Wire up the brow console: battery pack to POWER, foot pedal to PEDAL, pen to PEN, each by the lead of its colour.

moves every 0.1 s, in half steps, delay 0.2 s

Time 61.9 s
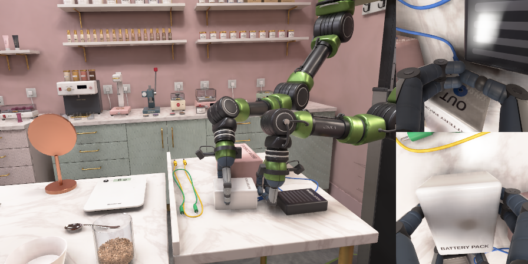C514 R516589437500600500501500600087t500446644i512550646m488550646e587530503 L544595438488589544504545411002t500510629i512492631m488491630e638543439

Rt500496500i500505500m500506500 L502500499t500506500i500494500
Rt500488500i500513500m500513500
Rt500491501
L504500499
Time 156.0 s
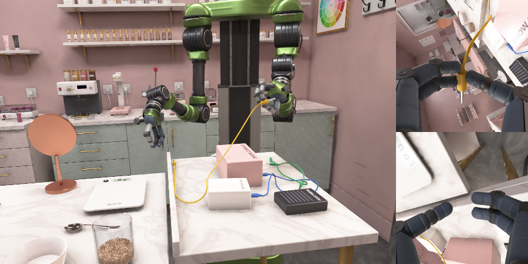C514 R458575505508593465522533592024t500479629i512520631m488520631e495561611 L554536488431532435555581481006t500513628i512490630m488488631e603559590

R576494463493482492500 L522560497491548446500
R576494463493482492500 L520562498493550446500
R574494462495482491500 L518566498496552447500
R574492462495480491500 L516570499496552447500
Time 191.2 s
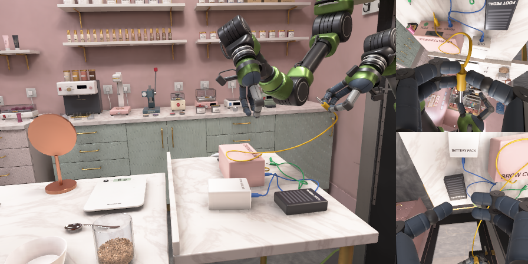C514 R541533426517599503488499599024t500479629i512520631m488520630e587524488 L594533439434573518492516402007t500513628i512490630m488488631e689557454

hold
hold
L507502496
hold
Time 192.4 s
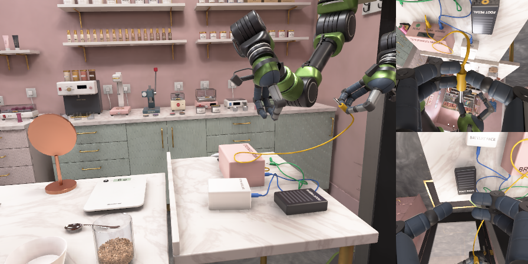C514 R544533422517598503485500599024t500479629i512520631m488520630e589523485 L597533435434574515495516401007t500513628i512490630m488488631e691557452

R504504501 L504504501
R504520501 L506524500500500494500
R504542499498500501500 L508550499500498487500
R505576496 L511590496502498474500
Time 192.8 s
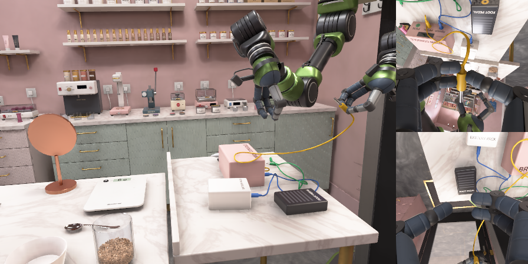C514 R544533421517598503485500599024t500479629i512520631m488520630e589524485 L597533435434574515495516401007t500513628i512490630m488488631e692557452

R505604494 L513622496503498463500
R506630494500498500500 L513650496502498455500
R506648494 L513668494503496449500
R508658493 L511676494503496444500
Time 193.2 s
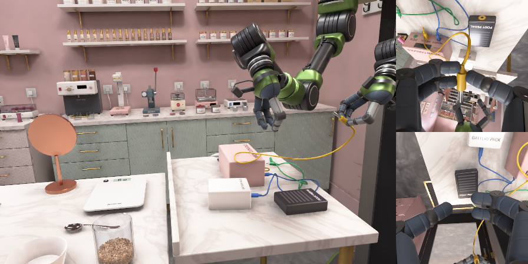C514 R545548421517598502485501599024t500479629i512520631m488520630e592529489 L598550435448584516499518402007t500513628i512490630m488488631e695558453

R506660494 L508678493503496442500
R507650496 L505670494501498443500
R508636498 L500656494500498448500
R508608498 L500628494501500458500
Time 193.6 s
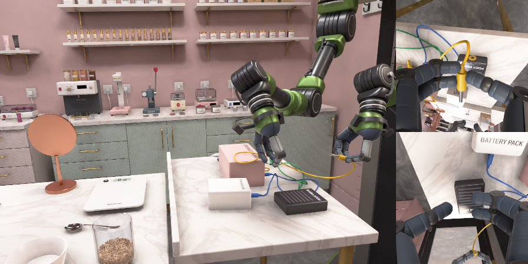C514 R545572420518598502484500599024t500479629i512520631m488520630e596535492 L600578434475595517506519402007t500513628i512490630m488488631e694558454

R508582498501500502500 L498596494500500468500
R506548498 L501558496500500481500
L501530497
hold
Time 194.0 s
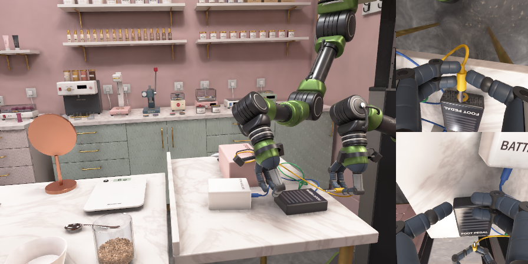C514 R546586419518598503484500599024t500479629i512520631m488520630e598537494 L599595434494598517510517402007t500513628i512490630m488488631e687556453

hold
hold
hold
hold
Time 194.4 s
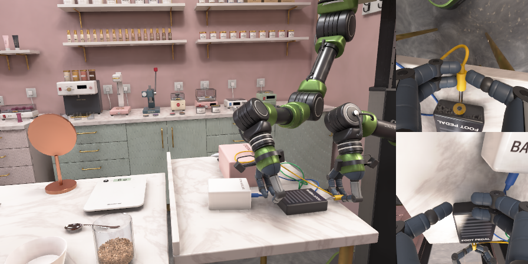C514 R546588419517598503484500599024t500479629i512520631m488520630e598537494 L599597434497599517510517402007t500513628i512490630m488488631e687556453

hold
R502502499 L503502497
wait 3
R511512503 L493502498
R516524505500498500500 L483500499
R521536506 L483500499
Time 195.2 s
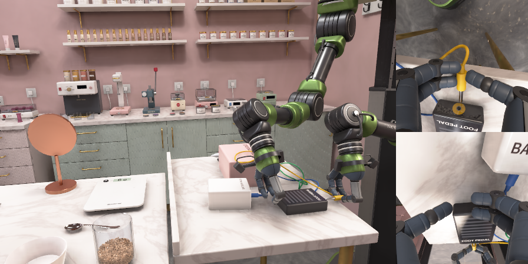C514 R546589419517598503484500599024t500479629i512520631m488520630e598537494 L599597433497599517510517402007t500513628i512490630m488488631e687556453

R518540505
R513540502
R511536503 L502500499
R511526501
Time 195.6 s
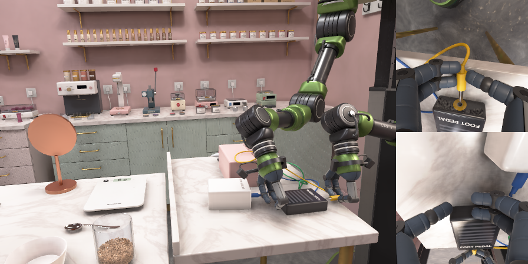C514 R548594420517598503483500599024t500479629i512520631m488520630e600539495 L597597433497599517510517402007t500513628i512490630m488488631e684555452

hold
R508506499
hold
R504502501
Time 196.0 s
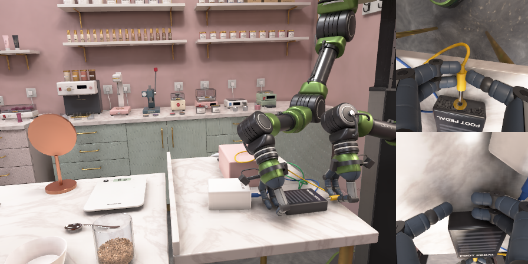C514 R549598420517598503483500599024t500479629i512520631m488520630e600540495 L597597433497599517510517402007t500513628i512490630m488488631e684555452

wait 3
L502500499
L500498500
L497498499
L495500497
L492500496
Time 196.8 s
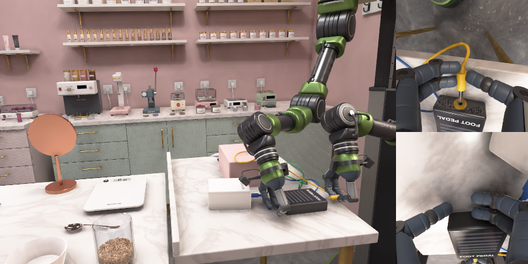C514 R549598420517598503483500599024t500479629i512520631m488520630e600540495 L596597433497599517510517402007t500513628i512490630m488488631e684555452

Rm500500501 L489502497
L489502497
L487500498
hold
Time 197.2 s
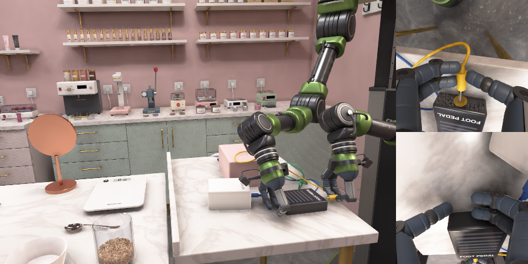C514 R549598420517598503483500599024t500479629i512520631m488520631e600540495 L594597433497599517510517402007t500513628i512490630m488488631e682554452

hold
L499500498501500502500
L501502497
hold
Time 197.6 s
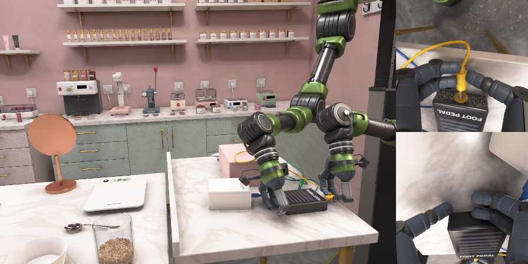C514 R549598420517598503483500599024t500479629i512520631m488520631e600540495 L593596433497599517510517402007t500513628i512490630m488488631e681553452

Rm500501500
Rm500501499 Lt500492496i500507497m500508496
R504500501 L497500499t500487492i500510495m500512494
L495500497t500487491i500511494m500513493
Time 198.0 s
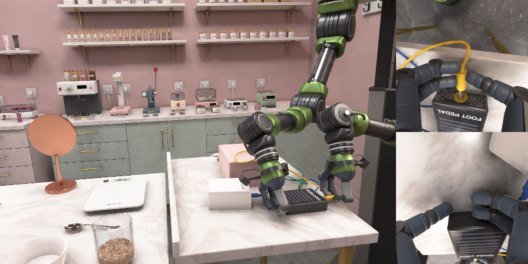C514 R549598420517598503483500599024t500479629i512520631m488520631e600540495 L593597433496598517510517402006t500512628i512490630m488488631e681554452

R506500500 L491500497t500487491
L489500497i500511494
L486500496
R509502501m500499500 L489500497
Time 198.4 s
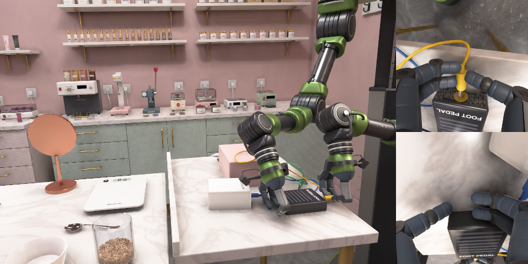C514 R549598420517598503483500599024t500479629i512520631m488521630e600540495 L591597432496598517510517402005t500511627i512491630m488488631e680553452

L489498497
R511502501m500499501 L489498497
L489498497
hold
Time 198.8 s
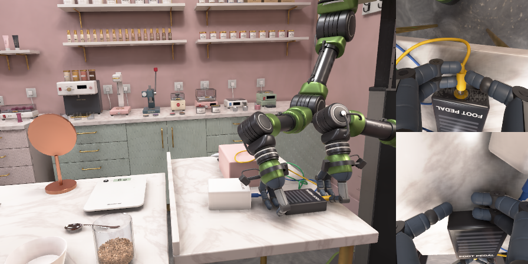C514 R549598420517599503483500599024t500479629i512520631m488520630e601540495 L590597432497598517510517402005t500511627i512491630m488488631e678552451

hold
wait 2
L491498497
R515504501 L486498496
L484496497
